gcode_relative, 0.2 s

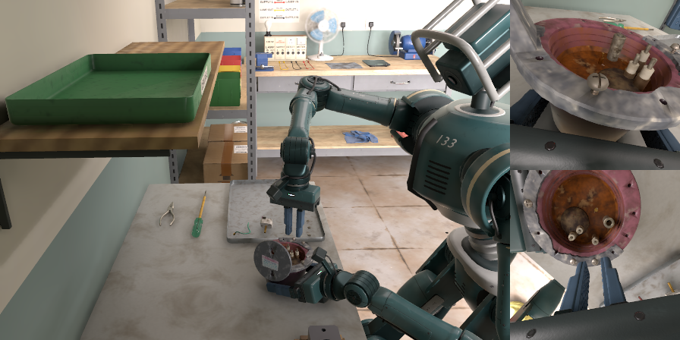R 425 -28 119, 0 1 -100, 88 -48 0, 16. L 451 27 22, 70 -65 -29, -68 -74 1, 97. Base. Camera 568 956 703, -4 -92 -39, -100 5 -1

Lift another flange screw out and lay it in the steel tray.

T1 G91 G1 X0.3 Y0.0 Z-11.0
T2 G91 G1 X0.0 Y0.0 Z0.0 A0.0 B0.0 C0.0 S87.4
